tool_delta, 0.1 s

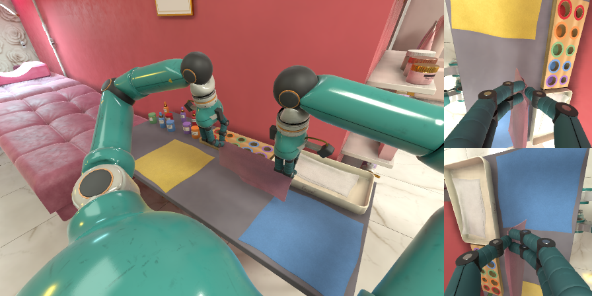R 158 335 394, 16 96 22, -59 27 -76, 0, tips 0 -19 143, 12 -7 144, -12 -9 142. L -19 332 533, 17 96 21, 59 -27 76, 0, tips 0 19 145, 12 3 145, -12 3 145. Base. Camera 503, -1 55 83, 100 2 0

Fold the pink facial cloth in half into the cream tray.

R527488504501500500501t500503499i500497498m500498499 L471512505500500500500t500488495i500507497m500507496 B500500500
